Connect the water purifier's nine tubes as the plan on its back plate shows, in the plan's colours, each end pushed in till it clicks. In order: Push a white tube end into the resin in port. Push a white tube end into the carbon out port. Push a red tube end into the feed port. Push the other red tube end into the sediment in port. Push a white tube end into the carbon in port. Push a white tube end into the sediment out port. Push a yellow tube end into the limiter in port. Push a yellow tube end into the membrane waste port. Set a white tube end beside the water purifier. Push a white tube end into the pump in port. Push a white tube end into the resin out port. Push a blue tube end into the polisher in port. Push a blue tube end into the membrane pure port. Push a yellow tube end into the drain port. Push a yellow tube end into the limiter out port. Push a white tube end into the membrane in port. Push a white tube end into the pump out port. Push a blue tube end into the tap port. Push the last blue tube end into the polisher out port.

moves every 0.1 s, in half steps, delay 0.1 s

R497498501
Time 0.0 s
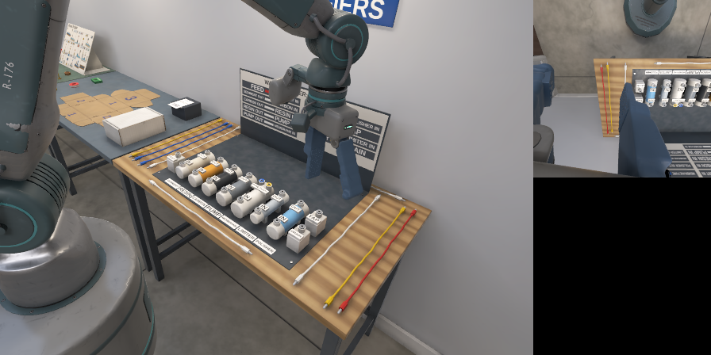C535 R526587381501600500447500584090e442483357

E507509
E525531
E552564
E580598
E603626
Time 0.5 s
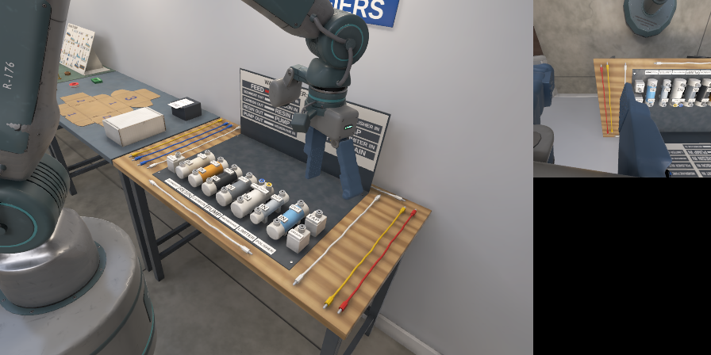C535 R526587381501600500447500584090e442484357

E617643
E620646
E612637
E593614
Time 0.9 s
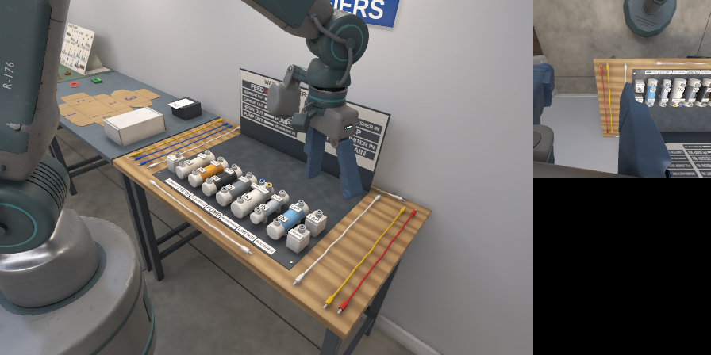C535 R526587381501600500447500584090e442484357

E566581
hold
hold
hold
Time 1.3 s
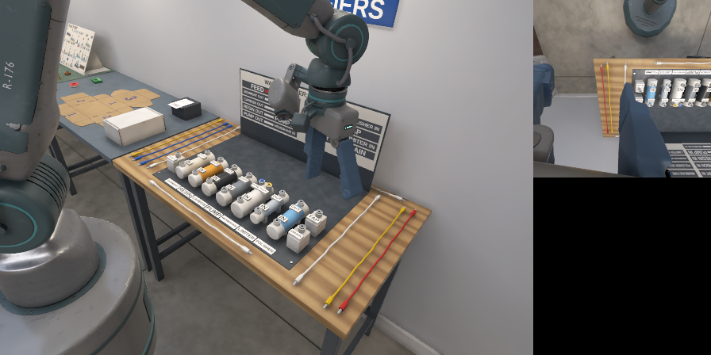C535 R526587381501600500447500584090e442484357

hold
hold
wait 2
R497500501
R497510501e503516502
